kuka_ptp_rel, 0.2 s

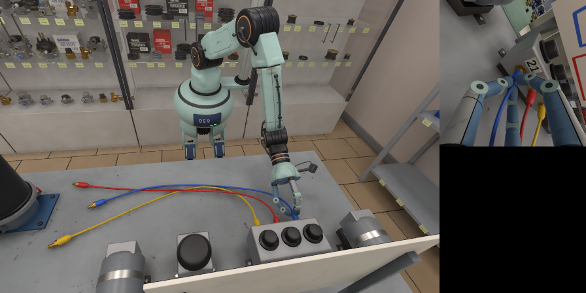R joints -21 46 103 28 -46 47, 667 180 913, 92 0 -40, 19 -88 44, 7, tips 0 -8 146, 13 7 146, -10 5 146. Torso joints 278. Base. Camera 953 -137 1480, -71 17 -68, 17 98 7

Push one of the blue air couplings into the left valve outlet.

PTP_REL {A1 0.25, A2 0.57, A3 -1.38, A4 0.07, A5 0.83, A6 -0.40}
GRIP(33.5)
SET_base({forward -0.4, left 0.0, turn_left 0.02})
